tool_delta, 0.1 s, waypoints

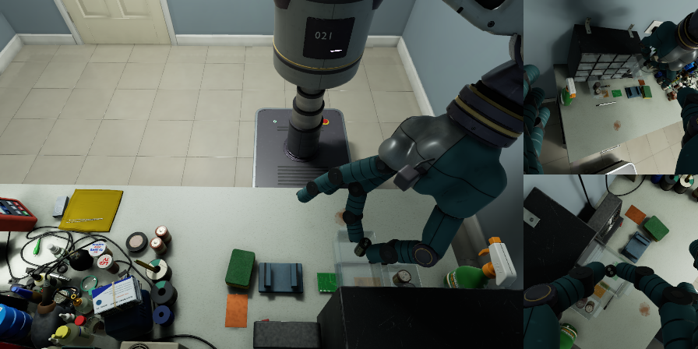R 178 498 209, -37 89 -26, -57 0 82, 13, tips 0 -22 231, 37 126 232, 0 19 234, -37 124 232. L 534 305 393, -48 58 -66, -87 -39 29, 202, tips 0 120 232, 37 -117 234, 0 -117 234, -37 -117 234. Camera 1628, 0 82 57, 100 1 0

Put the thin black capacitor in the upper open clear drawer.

R481501536500500501487t500512496i500500500m500480492r500500500 L500499500500500501500i500500500m500500500r500500500
